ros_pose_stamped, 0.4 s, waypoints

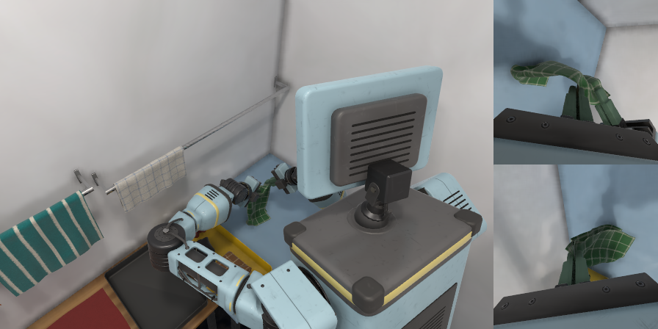R 538 -74 180, 65 30 -70, -64 -29 -71, 2. L 531 -11 168, 28 -67 -69, 14 -68 72, 2. Base. Camera -122 456 1099, 60 -39 -70, -52 -85 2
right_pose: {position: {x: 0.5381, y: -0.0744, z: 0.1802}, orientation: {x: -0.777, y: 0.498, z: -0.209, w: 0.324}}
right_gripper: {position: 0.0023}
left_pose: {position: {x: 0.5313, y: -0.0114, z: 0.1683}, orientation: {x: 0.911, y: 0.119, z: 0.105, w: 0.381}}
left_gripper: {position: 0.0022}
base: {forward: 0.0000, left: 0.0000, turn_left: 0.000}

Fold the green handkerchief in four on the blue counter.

right_pose: {position: {x: 0.5635, y: -0.0690, z: 0.1643}, orientation: {x: -0.777, y: 0.498, z: -0.209, w: 0.325}}
right_gripper: {position: 0.0036}
left_pose: {position: {x: 0.5569, y: -0.0052, z: 0.1523}, orientation: {x: 0.914, y: 0.111, z: 0.086, w: 0.380}}
left_gripper: {position: 0.0030}
base: {forward: -0.0002, left: 0.0002, turn_left: -0.001}
